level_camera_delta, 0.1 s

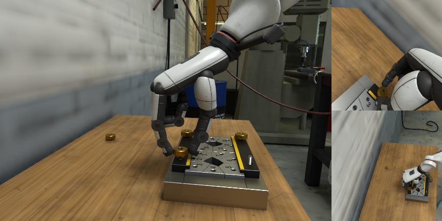R 27 165 470, -3 100 -1, -100 -3 -9, 15, tips 24 40 177, 26 89 178, 9 63 99, -14 58 88, -31 58 79. Base. Camera 243, 0 20 98, 100 -1 0

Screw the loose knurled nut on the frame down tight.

R500501500500500500489t481509500i517492500m500500500r500500499l500500500 B500500500
